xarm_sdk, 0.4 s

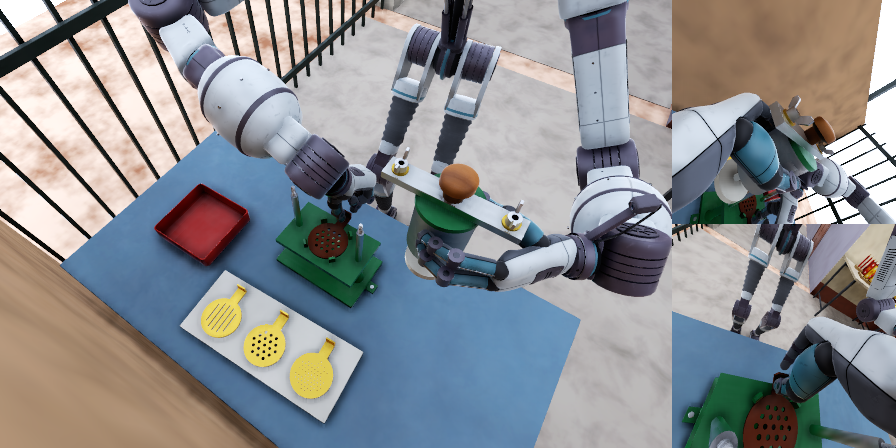R 526 -11 129, 12 -2 -99, -92 36 -12, 8, tips 22 38 153, 23 78 155, 9 54 93. L 634 201 395, -20 -98 -1, -98 20 0, 81, tips 19 -5 153, 29 -106 154, 5 -107 154. Base. Camera 973 209 871, -46 -26 -85, -47 88 -1
right.set_servo_cartesian([526.0, -10.8, 128.8, -173.0, 1.4, -111.2])
right.set_gripper_position(58)
right.move_thumb(21.6, 37.6, 153.0)
right.move_index(23.4, 78.0, 154.8)
right.move_middle(8.6, 54.3, 93.2)
left.set_servo_cartesian([633.8, 201.1, 394.7, -176.4, -89.5, -105.2])
left.set_gripper_position(581)
left.move_thumb(19.4, -4.7, 153.3)
left.move_index(28.5, -106.0, 154.4)
left.move_middle(5.0, -107.1, 154.2)
base.move(0.0, 0.0, 0.0)

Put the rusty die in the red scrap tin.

right.set_servo_cartesian([525.4, -10.9, 129.4, -172.9, 1.4, -111.2])
right.set_gripper_position(1)
right.move_thumb(21.7, 44.7, 153.0)
right.move_index(24.2, 70.2, 154.9)
right.move_middle(8.6, 54.2, 93.4)
left.set_servo_cartesian([632.9, 200.9, 397.0, -174.0, -89.6, -107.6])
left.set_gripper_position(476)
left.move_thumb(28.2, -62.7, 141.2)
left.move_index(29.6, -68.2, 148.2)
left.move_middle(6.6, -87.5, 151.1)
base.move(0.1, 0.1, 0.0)
